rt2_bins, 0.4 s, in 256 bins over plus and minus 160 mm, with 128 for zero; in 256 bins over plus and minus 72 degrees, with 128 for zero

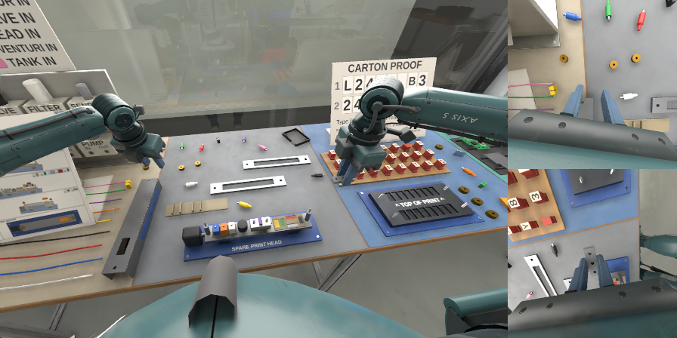R 419 -288 927, 0 0 -100, -100 -1 0, 17. L 583 225 890, 29 1 -96, -26 -96 -9, 34. Base. Head -8 45. Camera 110 -11 1299, 70 -10 -71, -14 -99 0

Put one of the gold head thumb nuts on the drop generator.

0 128 128 128 128 128 128 255 165 177 114 119 122 153 177 128 128 128 128 128
